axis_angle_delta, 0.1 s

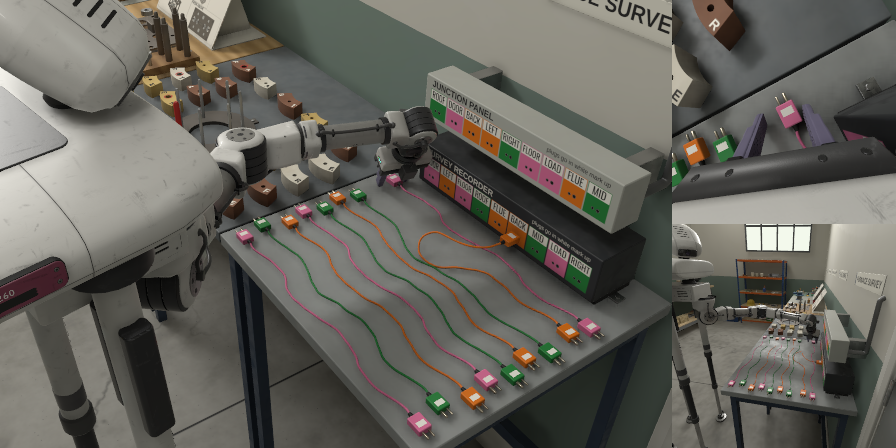R 921 173 18, 21 46 -86, 91 -41 0, 51. Base. Camera -122 -757 941, 54 58 -60, 73 -68 0

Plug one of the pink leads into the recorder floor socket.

position: 0.0 0.0 0.0; gripper: 1.1
base: 0.0 0.0 0.0
